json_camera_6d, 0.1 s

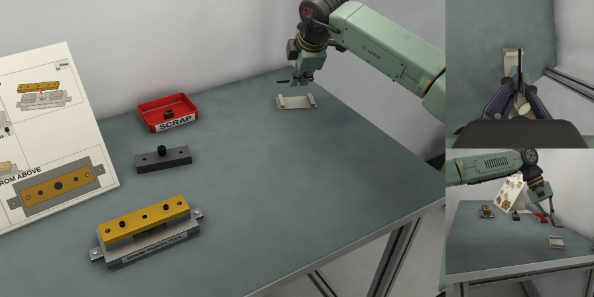R 186 -172 975, -1 37 93, -8 -92 37, 5. Base. Camera 587, -2 -77 -64
{"arm": {"position": [0.186, -0.172, 0.975], "rotation": [-0.997, 0.067, -0.039, -0.076, -0.925, 0.372], "gripper": 0.005}, "base": [0.000, 0.000, 0.000]}

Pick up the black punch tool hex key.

{"arm": {"position": [0.165, -0.167, 0.946], "rotation": [-0.981, 0.147, -0.127, -0.189, -0.868, 0.458], "gripper": 0.000}, "base": [0.000, 0.000, 0.000]}
